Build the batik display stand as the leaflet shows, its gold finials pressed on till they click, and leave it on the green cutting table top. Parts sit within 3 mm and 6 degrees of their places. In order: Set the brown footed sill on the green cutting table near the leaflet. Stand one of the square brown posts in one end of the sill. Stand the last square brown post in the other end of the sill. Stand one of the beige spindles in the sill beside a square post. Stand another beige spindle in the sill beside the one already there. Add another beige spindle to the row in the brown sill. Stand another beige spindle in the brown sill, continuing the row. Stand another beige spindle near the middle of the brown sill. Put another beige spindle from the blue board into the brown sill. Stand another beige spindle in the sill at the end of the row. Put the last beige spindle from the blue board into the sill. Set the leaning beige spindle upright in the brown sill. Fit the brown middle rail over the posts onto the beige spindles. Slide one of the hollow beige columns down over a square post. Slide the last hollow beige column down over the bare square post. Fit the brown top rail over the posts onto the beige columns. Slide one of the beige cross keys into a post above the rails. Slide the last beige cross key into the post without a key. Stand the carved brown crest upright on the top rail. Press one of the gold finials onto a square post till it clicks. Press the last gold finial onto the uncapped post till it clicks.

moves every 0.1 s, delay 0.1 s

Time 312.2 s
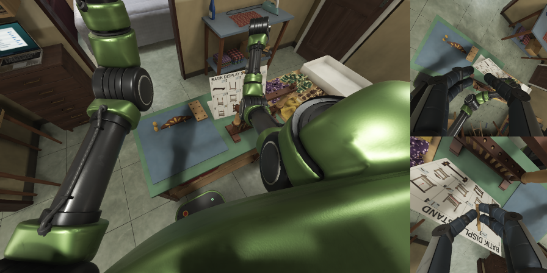C562 R564629426499599487455488412001t500490645i512508646m488507646e549614342 L463522372502592540558466575018t500518646i512483647m488483646e450558309 E474561

R574488457504514505500
R570488452505514505500
R567487448505513505500
R564488445505513505500
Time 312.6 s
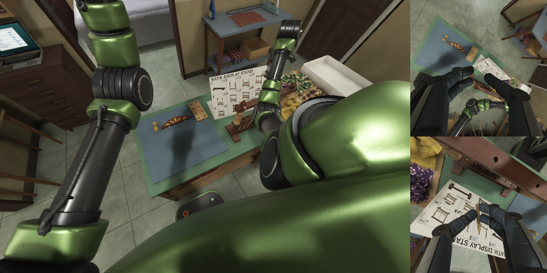C562 R588626413492599492442488419001t500490645i512508646m488507646e563619336 L463522372502592540558466575018t500518646i512483647m488483646e449558309 E474561

R564489444505513504500
R564494446502515501500
R564501451499518497500
R555512467496525493500
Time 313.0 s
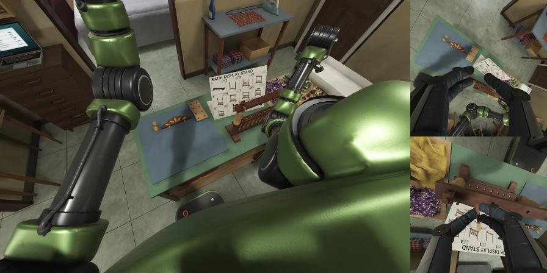C561 R609623397486599499431490428001t500490645i512508646m488507646e575623327 L463522372502592540558466575018t500518646i512483647m488483646e449558310 E474561

R543522484495529491500
R526527497496526492500
R512527502498518494500
R503519502
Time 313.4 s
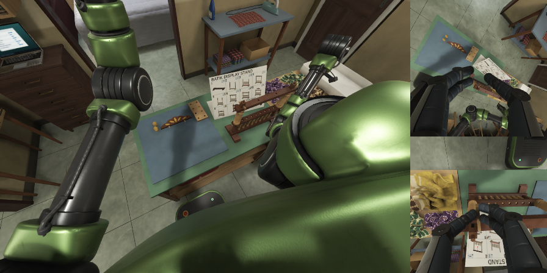C561 R625629389493600498413493451001t500490645i512508646m488507646e578625324 L463522372502592540558466575018t500518646i512483647m488483646e449558310 E474561

hold
hold
hold
hold
